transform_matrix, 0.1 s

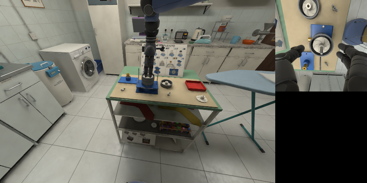R 744 -7 175, 0 -1 -100, -100 4 0, 107, tips 0 -66 177, 15 64 178, -15 64 179. Base. Camera 141 7 465, 77 8 -63, 11 -99 0
matrix: -0.036 -0.999 -0.004 0.744 -0.999 0.036 -0.009 -0.007 0.009 0.003 -1.000 0.175; gripper: 0.107; thumb: 0.000 -0.066 0.177; index: 0.015 0.064 0.178; middle: -0.015 0.064 0.179
base: 0.000 0.000 0.000

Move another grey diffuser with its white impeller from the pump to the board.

matrix: -0.035 -0.999 -0.005 0.743 -0.999 0.035 -0.004 -0.007 0.004 0.005 -1.000 0.171; gripper: 0.108
